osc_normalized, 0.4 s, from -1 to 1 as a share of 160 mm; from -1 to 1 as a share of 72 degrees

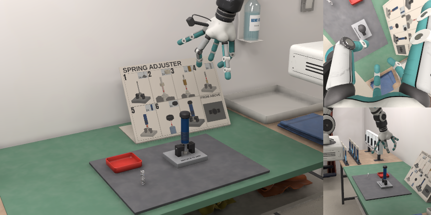R 520 225 1100, 31 14 -94, 28 -96 -5, 63, tips 0 -44 147, 113 -37 129, 22 30 147, -22 30 147, -113 -37 129. Camera -653 934 1417, 86 -39 -33, -42 -91 -2

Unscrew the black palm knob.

[-0.077, 0.363, -0.072, 0.008, 0.013, 0.074, 0.36, 0.000, 0.014, 0.008, 0.000, 0.007, -0.001, -0.003, -0.003, 0.002, -0.003, -0.003, 0.002, 0.000, 0.007, -0.001]
